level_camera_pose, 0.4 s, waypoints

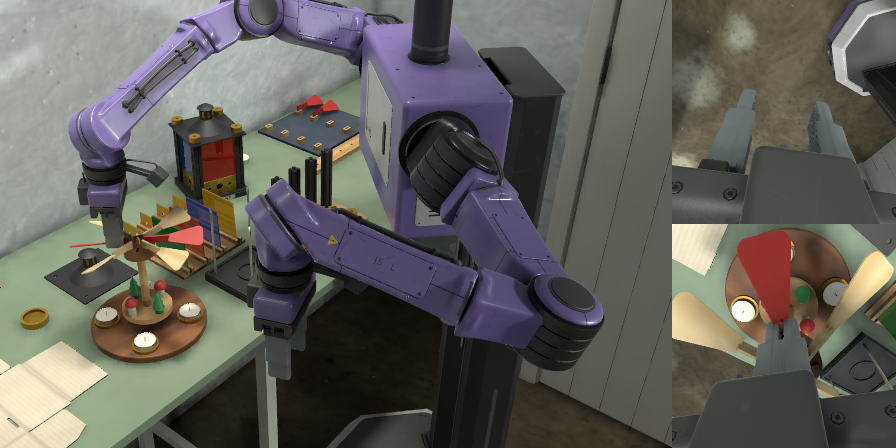R -364 790 1137, -2 100 0, -10 0 99, 2. L -50 716 775, 0 100 0, 29 0 96, 46. Base. Camera 986, 1 55 83, 100 -2 0
R409698534498600500490500599002 L488679444500600500529500596046 B500500500

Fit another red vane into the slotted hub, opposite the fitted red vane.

R409697534498600500490500599013
